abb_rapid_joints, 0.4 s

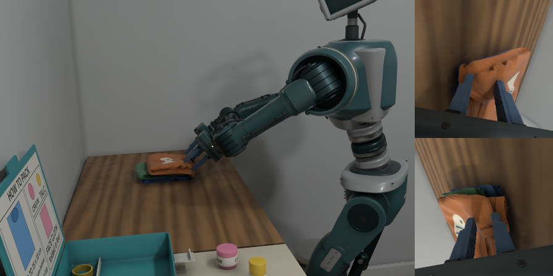R joints 64 24 -84 71 56 -31 -72, 640 -38 65, 58 47 -67, -53 -41 -74, 24. L joints 55 9 -78 78 7 -92 5, 575 63 65, 65 36 -67, 58 32 75, 31. Torso joints 427. Base. Camera -339 1463 579, 50 -83 -24, -86 -51 -3
T_ROB_R: MoveAbsJ [63.7,24.5,-83.8,71.4,55.9,-31.2,-72.2], vmax, fine, tool0;
T_ROB_R: g_MoveTo 23.7;
T_ROB_L: MoveAbsJ [54.8,8.7,-78.4,78.2,6.9,-92.4,5.2], vmax, fine, tool0;
T_ROB_L: g_MoveTo 31.4;
Set_torso [426.7];
Set_base [0.0,0.0,0.0];

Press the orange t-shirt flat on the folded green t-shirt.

T_ROB_R: MoveAbsJ [64.7,25.3,-83.4,73.3,56.0,-32.7,-71.5], vmax, fine, tool0;
T_ROB_R: g_MoveTo 9.6;
T_ROB_L: MoveAbsJ [55.6,9.0,-77.5,80.1,7.6,-94.3,4.3], vmax, fine, tool0;
T_ROB_L: g_MoveTo 17.4;
